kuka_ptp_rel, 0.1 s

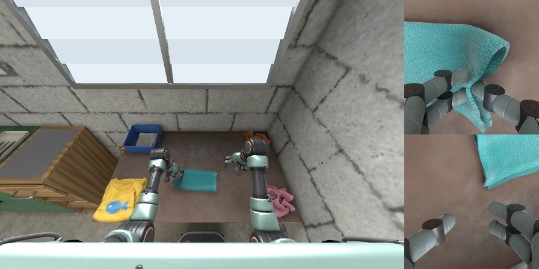R joints 3 -6 108 6 -103 -68, 458 -161 163, 14 21 -97, 32 91 24, 36, tips 0 -27 145, 12 26 147, -12 26 146. L joints 8 -6 82 8 -91 -95, 454 145 45, -3 -23 -97, 10 97 -23, 0, tips 0 8 141, 12 -9 145, -12 -8 144. Torso joints 909. Base. Head 0 50. Camera 130 0 826, 64 0 -77, 0 -100 0

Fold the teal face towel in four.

R: GRIP(35.8)
L: PTP_REL {A1 -0.20, A2 -0.15, A3 1.22, A4 0.59, A5 -0.85, A6 0.14}
